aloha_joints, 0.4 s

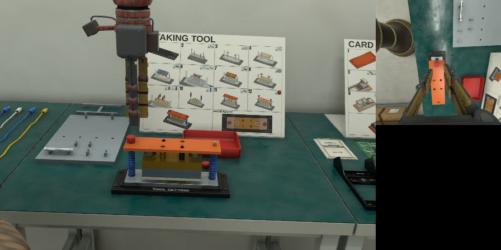R joints 7 14 30 96 0 39 71, 571 -65 969, 1 -1 -100, 97 22 1, 32. Torso joints 258. Camera -103 -322 1246, 90 20 -39, 23 -97 4
[0.120, 0.246, 0.516, 1.681, -0.007, 0.682, 1.232, 0.24, 0.258]

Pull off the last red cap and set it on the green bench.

[0.105, 0.247, 0.535, 1.700, 0.003, 0.649, 1.239, 0.24, 0.258]
